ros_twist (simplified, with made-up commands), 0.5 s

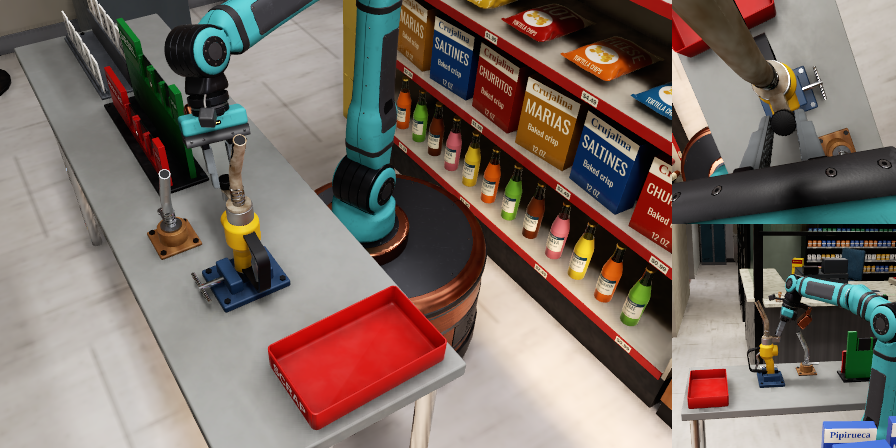R 420 410 1034, -6 34 -94, 98 18 0, 26. Camera 414 1374 1789, -14 -72 -68, -98 20 -1

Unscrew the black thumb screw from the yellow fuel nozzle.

twist: {linear: {x: 0.001, y: 0.003, z: 0.003}, angular: {x: 0.00, y: 0.00, z: 1.99}}
gripper: {position: 0.017}
